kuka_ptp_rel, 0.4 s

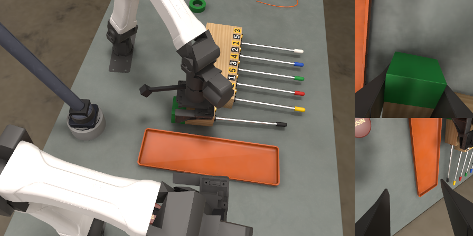R joints -12 -12 112 71 53 -5, 280 -245 162, 24 56 -79, -1 82 57, 75. L joints 46 21 102 58 90 44, 258 47 24, -1 1 -100, 4 100 1, 60. Camera 270 -436 781, -2 52 -85, 100 4 1

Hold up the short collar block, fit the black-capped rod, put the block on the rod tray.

R: PTP_REL {A1 0.21, A2 -5.60, A3 5.05, A4 -2.56, A5 -3.98, A6 2.87}
L: PTP_REL {A1 0.72, A2 -4.02, A3 -5.66, A4 7.19, A5 -0.22, A6 -0.02}
L: GRIP(49.8)
